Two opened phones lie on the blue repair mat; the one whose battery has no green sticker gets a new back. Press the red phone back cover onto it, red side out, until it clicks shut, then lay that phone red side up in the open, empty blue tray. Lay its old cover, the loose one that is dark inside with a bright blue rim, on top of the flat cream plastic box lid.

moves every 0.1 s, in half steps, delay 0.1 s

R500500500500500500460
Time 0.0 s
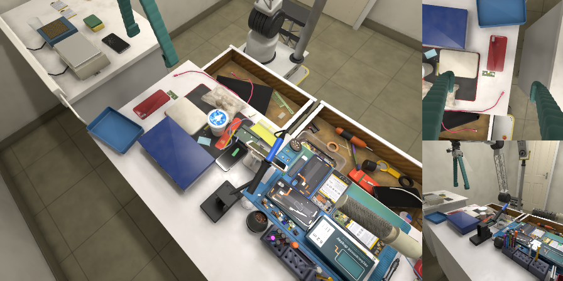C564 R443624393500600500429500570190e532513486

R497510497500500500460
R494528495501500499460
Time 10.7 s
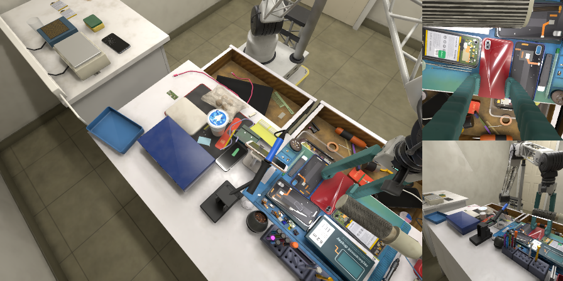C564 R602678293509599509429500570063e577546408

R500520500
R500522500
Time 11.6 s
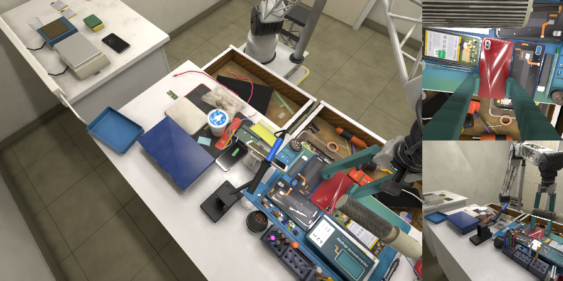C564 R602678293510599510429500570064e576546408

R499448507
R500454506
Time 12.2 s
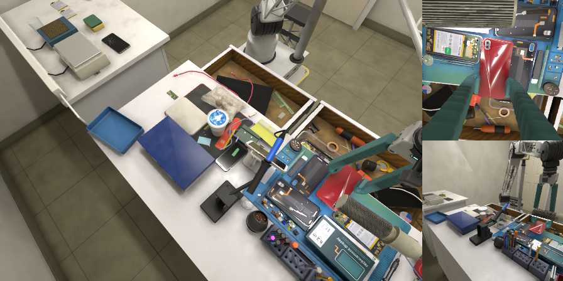C564 R602666294509599510429500570064e576544411

hold
R490482510
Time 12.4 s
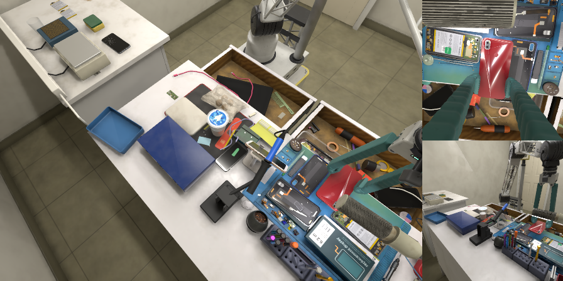C564 R602666294510599510429500570064e576544411

R482460525
R472436539
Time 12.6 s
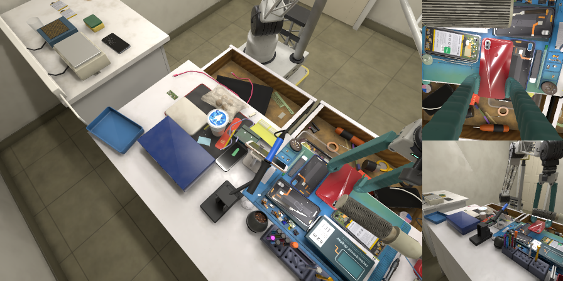C564 R601664296509599510429500570064e576543411

R466424548
R462414555
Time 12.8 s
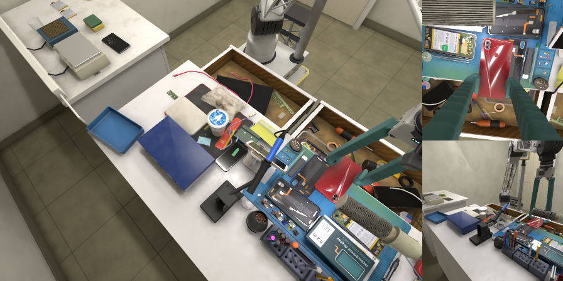C564 R597657300510599509429501570064e574539416

R462410555
R465404549
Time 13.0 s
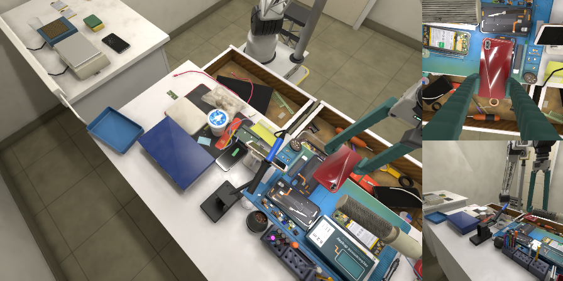C564 R593648306510599509429501570064e572535423

R465400541
R460402531
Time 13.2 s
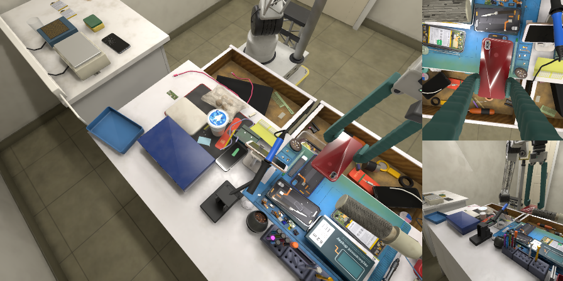C564 R590637311510599508429501570064e570531429

R448414523
R426444518
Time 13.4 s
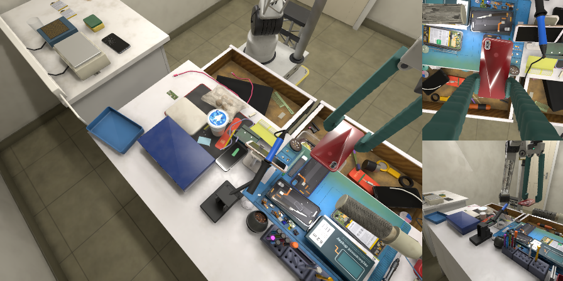C564 R585627314510599509429501570064e568529433

R401478515
R389498514
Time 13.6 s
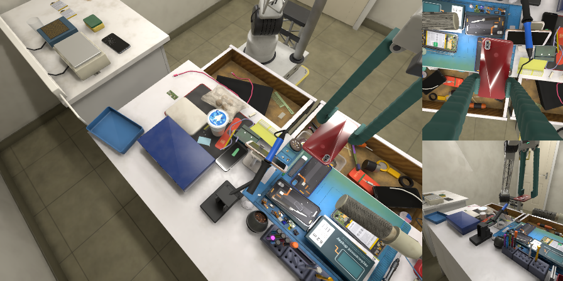C564 R577622316510599509429501570064e565528435

R387502515
R387500515
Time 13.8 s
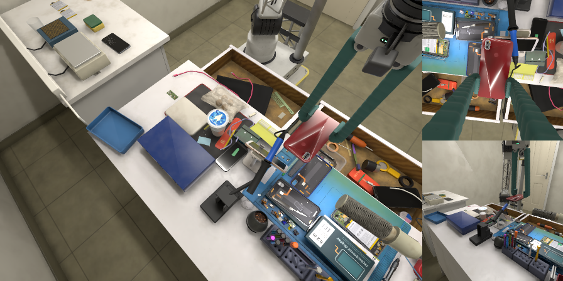C564 R565623318511599510429501570064e560527436

R389500514
R389502514
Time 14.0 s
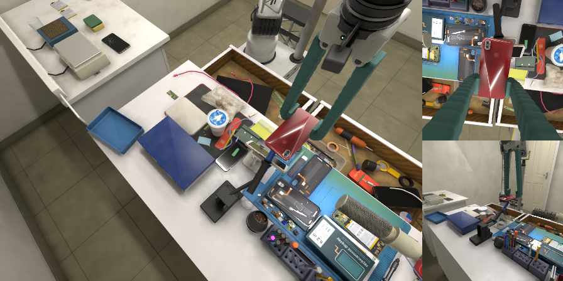C564 R553623319511599509429501570064e556527437

R390504515499504504500
R389506516499508504500
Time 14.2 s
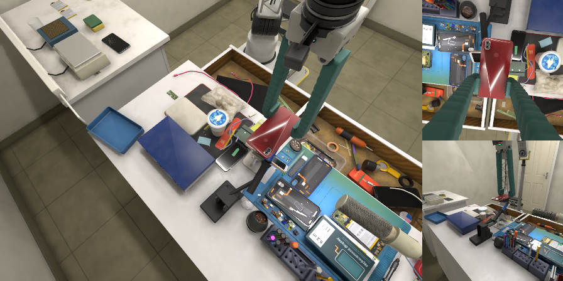C564 R541623321511599509429501570064e551527438

R389508516499512504500
R389512514500516503500
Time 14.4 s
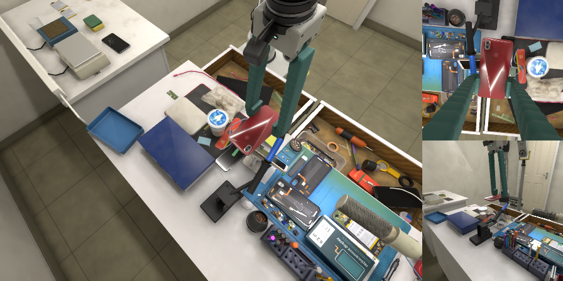C564 R529624323511599508432502573064e547526439

R391516513500520503500
R391520513499526504500
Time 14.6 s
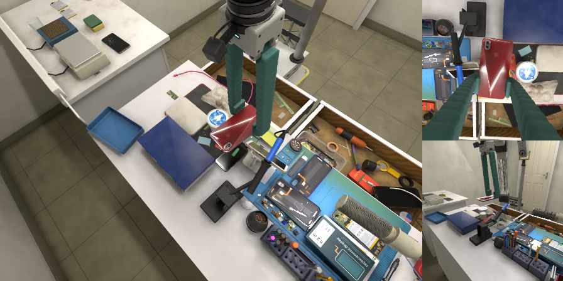C564 R517626324512599508437502578064e542527440

R390520515499530504500
R390522515497534503500
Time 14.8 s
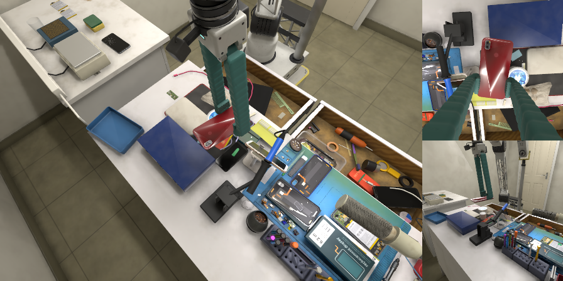C564 R506628326513599506445502584064e537527440

R391526513497536503500
R391526513497536503500
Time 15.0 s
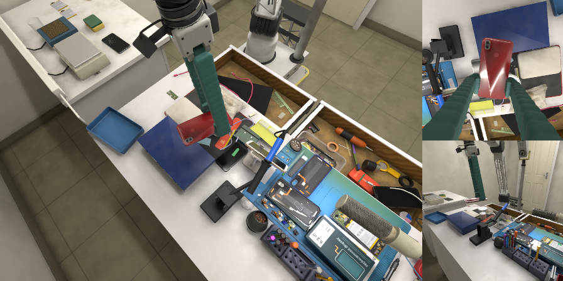C564 R494630328514599504456503590064e532527442

R391526513499536504500
R391526513499538504500
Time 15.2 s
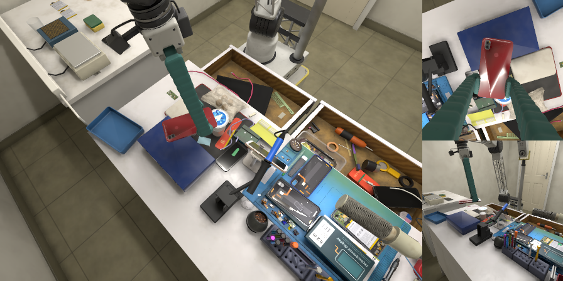C564 R482633329514599501469504595064e527528443

R394526513496538504500
R391526513496538504500
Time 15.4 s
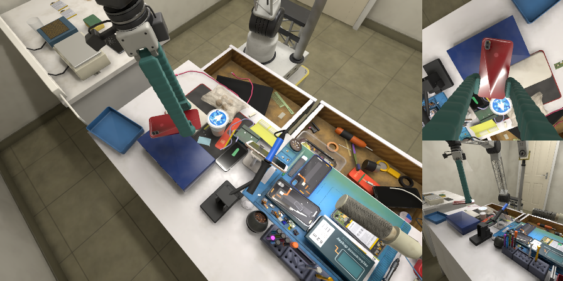C564 R471636331514599499482504598064e522529443

R391524513497538503500
R391526513497538503500
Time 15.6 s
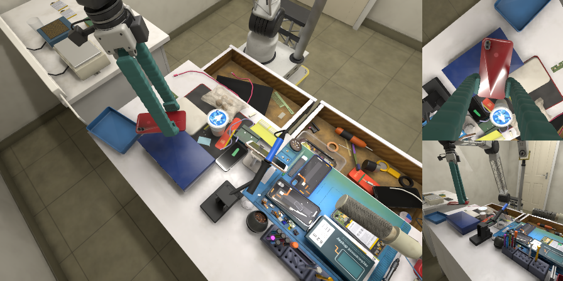C564 R459639332513599495496505600064e517529445

R393526515497536503500
R391526513499536504500
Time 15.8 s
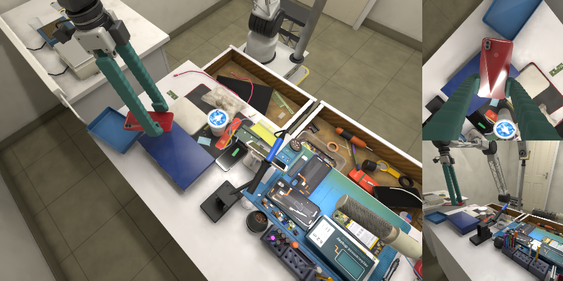C564 R451641333513599493507506600064e511531445

R391526513499538504500
R393526512497538503500
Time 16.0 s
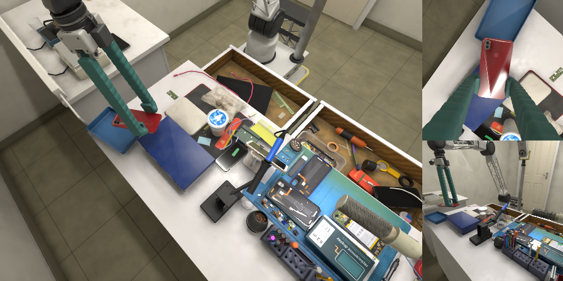C564 R436645335512599491523506597064e506533445

R394528513497538503500
R397538513497534503500
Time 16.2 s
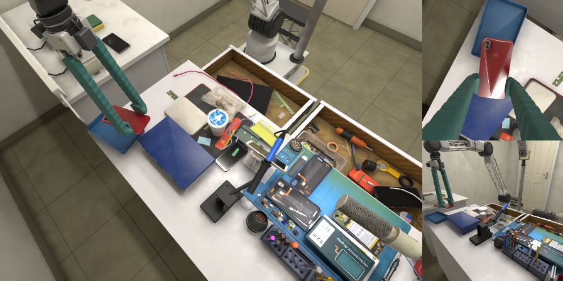C564 R425648337510599488537507593064e501535446

R404548512497528503500
R421558508499520504500
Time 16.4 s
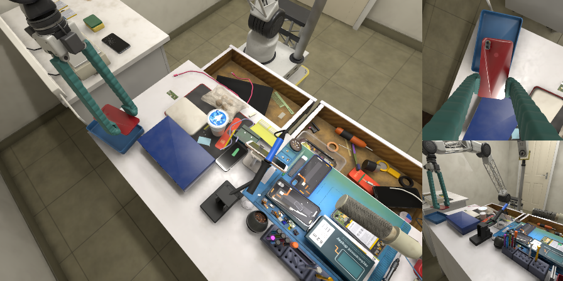C564 R414653338509599486548508587064e495537446

R441560508500512503500
R462552505500506503500
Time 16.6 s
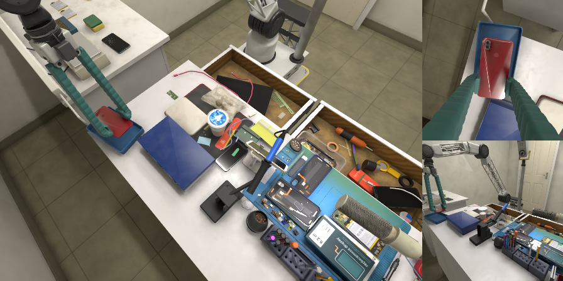C564 R406659339508599485553509584064e490540445

R477536504
R492514500
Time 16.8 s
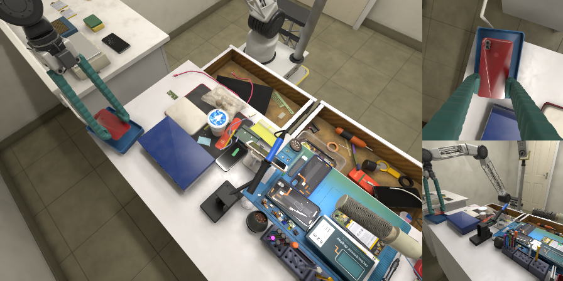C564 R403664340508599485555509583064e487542444

hold
hold
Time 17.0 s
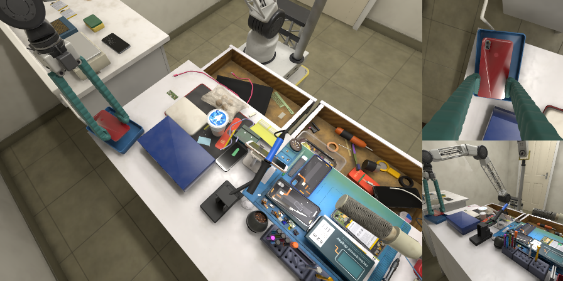C564 R402666340507599485555509583064e486543444

hold
R501518501
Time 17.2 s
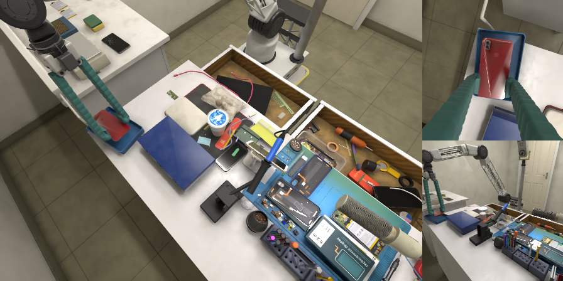C564 R402666340507599485555509583064e487542444

R499536501500498500500
R499544501
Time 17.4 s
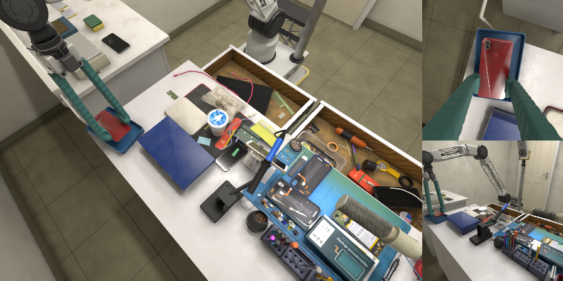C564 R402668340507599485554509583064e487542444

R500538500
R500528500
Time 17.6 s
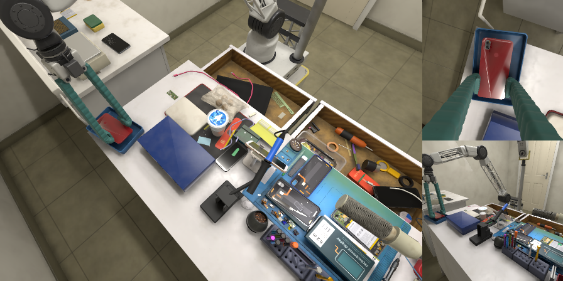C564 R402673340507599485554509584064e486543444

R500518500
R501512501
